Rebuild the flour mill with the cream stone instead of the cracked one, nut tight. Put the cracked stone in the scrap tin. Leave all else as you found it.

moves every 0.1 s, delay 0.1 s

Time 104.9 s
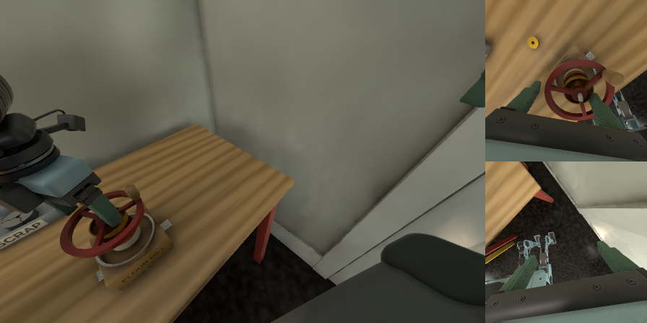C543 R581517301500600500594500535110e629486244 L432564287500600500598500479089e378521233

L478482520500485500460
L471496526500478500460
L469511527500473500462
L471522525500471501500
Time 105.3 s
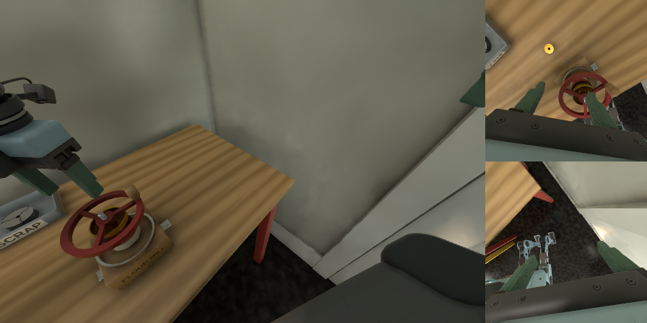C543 R581517301500600500594500535110e629486244 L423557295501600500600499499068e379518234

L475530522500471501500e500509504
L480536518500471500500e499511503
L485539513500471500500
L490540509500472501500
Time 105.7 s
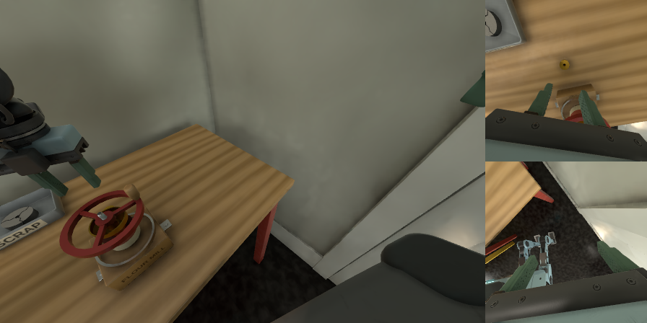C543 R581517300500600500594500535110e628486244 L413568304501600500591500542049e379522236

L494539506501474501500
L497535503501479500500
L498530501500486500500
L499523500500493500500
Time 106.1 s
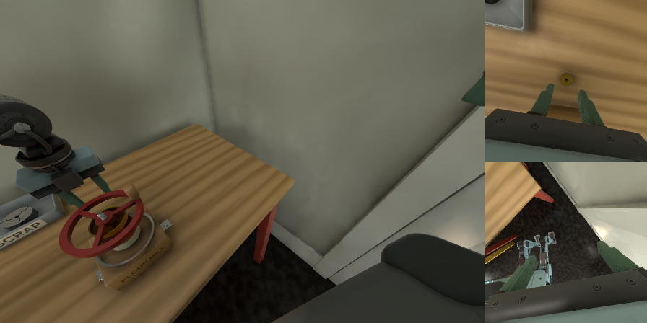C543 R581517300500600500594500535110e628486244 L409585307500600500569500573044e378529237

L501516500
L500508500
hold
L500500500
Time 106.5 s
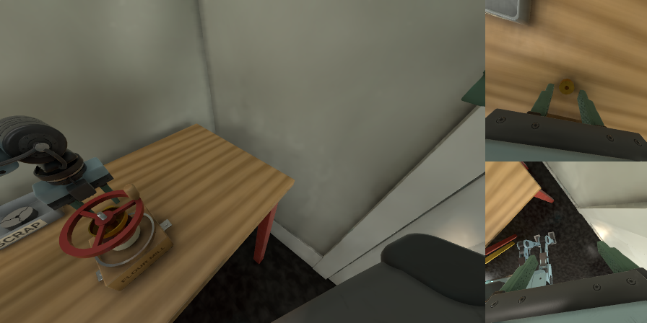C543 R581517300500600500594500535110e628486244 L409593307500600500564500577044e378533237

hold
L500502500
L500507500
L499512500
L499512500
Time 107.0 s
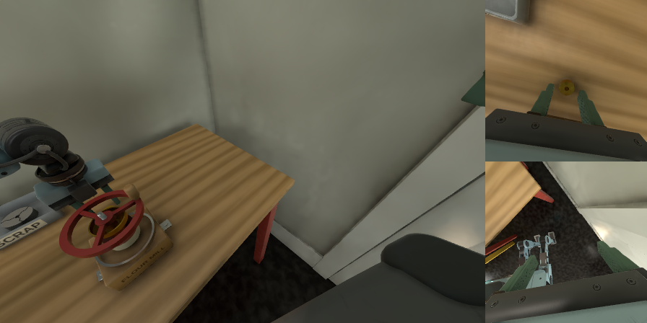C543 R581517300500600500594500535110e628486244 L409594307500600500564500577044e378533237

L500509500
L500506500
hold
L500501500
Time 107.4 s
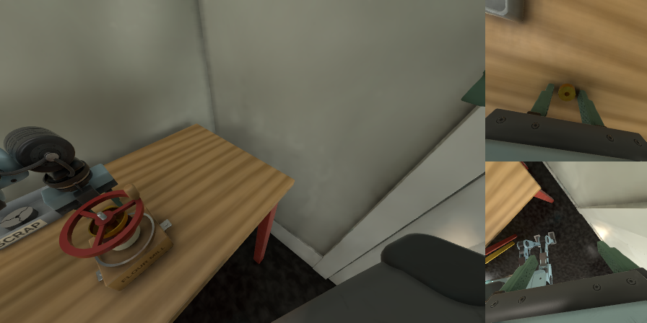C543 R581517300500600500594500535110e628486244 L409598307500600500564500577044e378535237

L500500500500500500476
hold
hold
hold
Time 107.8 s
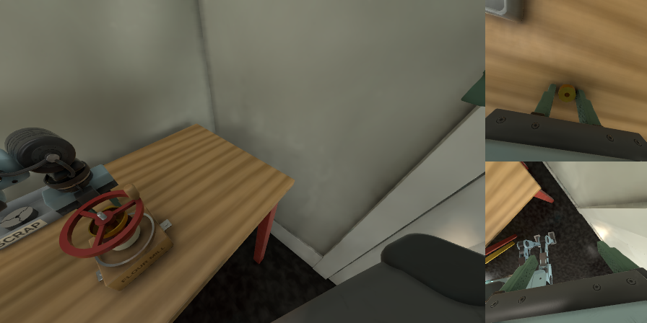C543 R581517300500600500594500535110e628486244 L409598307500600500564500577030e378535237

hold
hold
L500487500
L500474500500500500490e501486500
L501465500500497500500e501480498
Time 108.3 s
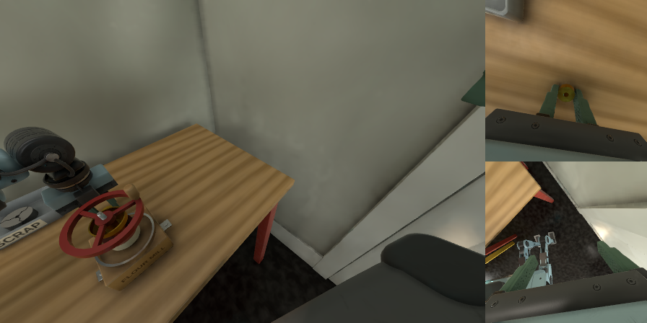C543 R581517300500600500594500535110e629486244 L409596307500600500564500577028e378535237

L502463498500493500500
L504461497500488500500
L507462495499485500500
L511462492499484500500
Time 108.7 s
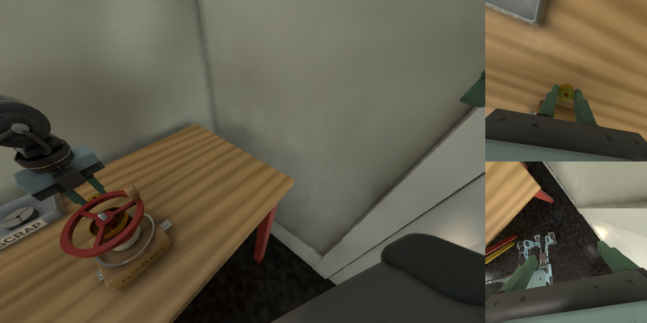C543 R581517301500600500594500535110e629486244 L410581306500600500556500583028e378527236

L514464490500483500500
L517467487500483500500
L521470484499483500500
L524474482499483500500
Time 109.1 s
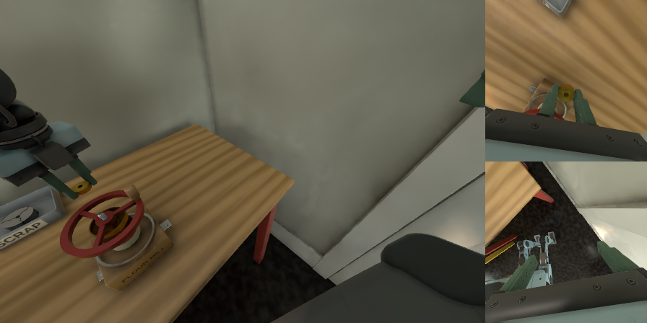C543 R581517301500600500594500535110e629486244 L416565302500600500534500594028e379520235

L527478481500484500500
L528484479500484500500
L528490479499483500500e505485498
L526496481499483500500
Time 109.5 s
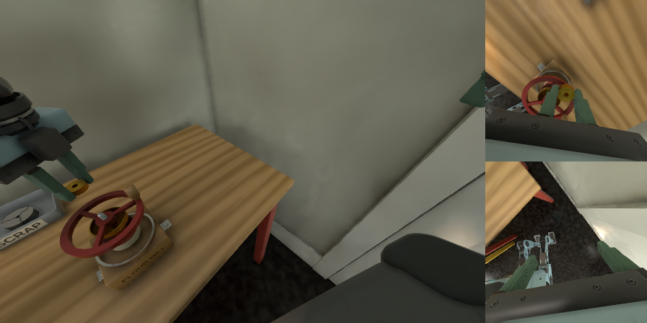C543 R581517301500600500594500535110e629486244 L427556294500600501510499600028e381514234

L523499483500484500500
L517504487500487500500
L511507491499490500500
L506507496
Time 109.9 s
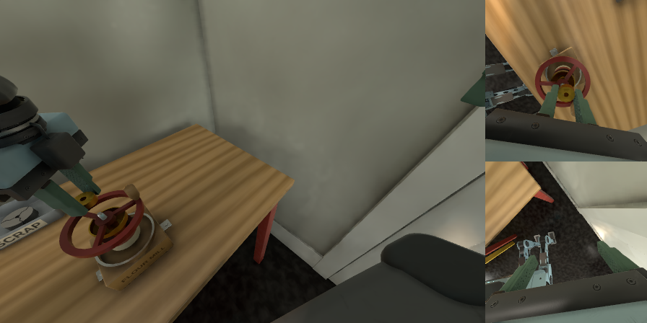C543 R581517300500600500594500535110e628486244 L437555287500600500487500599028e382509233

L502505499500498499500
L500503500
hold
hold
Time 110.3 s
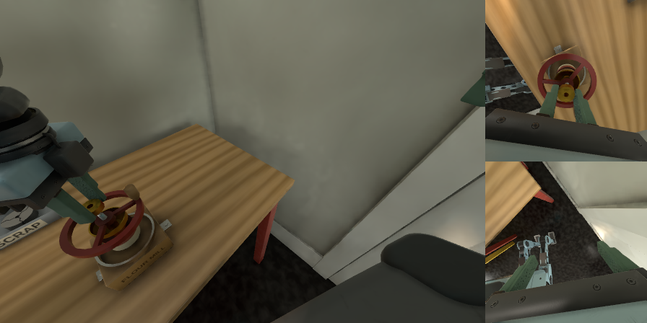C543 R581517300500600500594500535110e629486244 L438557286500600500482500598028e382510234

hold
L500500501
L499501501
L499503501
L500504500
L500505500
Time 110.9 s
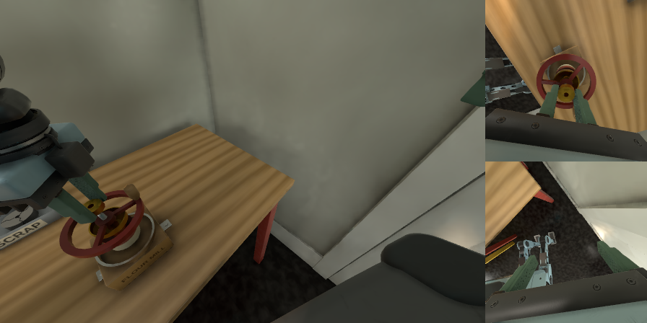C543 R581517300500600500594500535110e629486244 L438558286500600500482500598028e382510234

L500506500
L500506500
L500506500
L500505500
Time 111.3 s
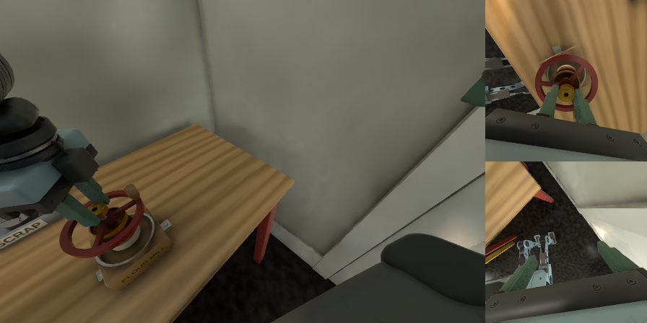C543 R581517300500600500594500535110e629486244 L438561286500600500482500598028e382512234

L500505500
L500504500
hold
hold
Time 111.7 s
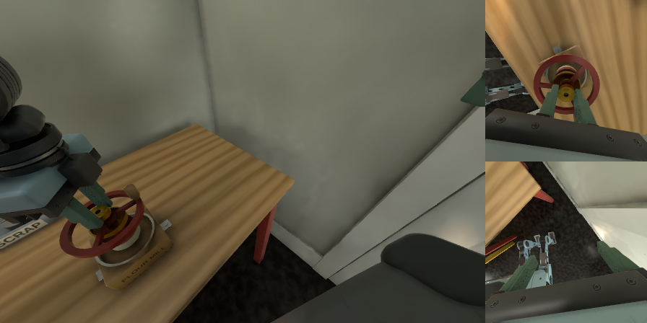C543 R581517300500600500594500535110e628486244 L438562286500600500482500598028e381512234

L499502501500525500500
L499503501500550500500e498509503
L499503501501560500500
L499503501501561500500
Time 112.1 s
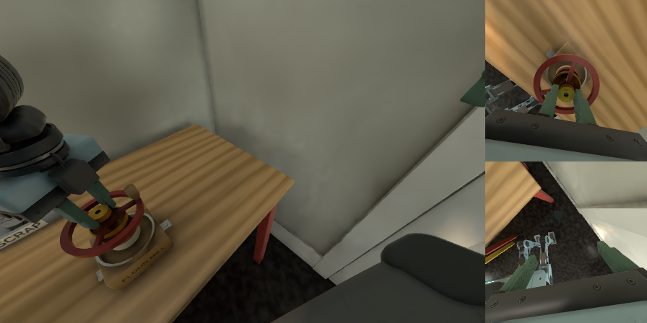C543 R581517301500600500594500535110e628486244 L438563286500600500528500596028e381514235

L500503501500561499500e498511503
L500503501500561499500
L500503501501561499500e499508502
L500503501501561499500
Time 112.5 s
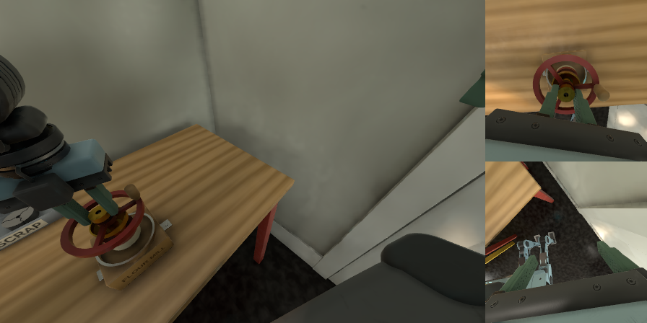C543 R581517301500600500594500535110e629486244 L438563286500600500592500539028e381519237

L500503501501561499500
L500503501500561499500
L500503501500561499500e499508502
L500503501501561499500
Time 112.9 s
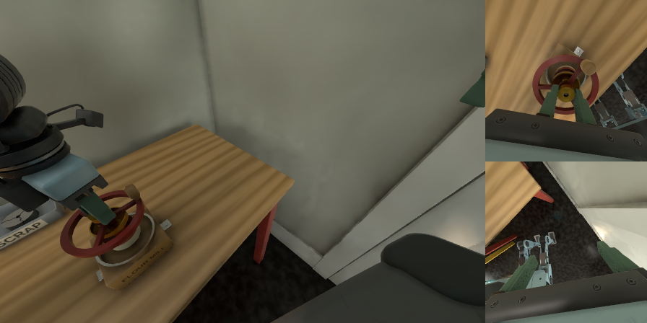C543 R581517301500600500594500535110e629486244 L438563286500600500588500452028e380523238

L500503501501561499500
L500503501500561499500
L500503501500562499500e501508503
L500503501500561499500
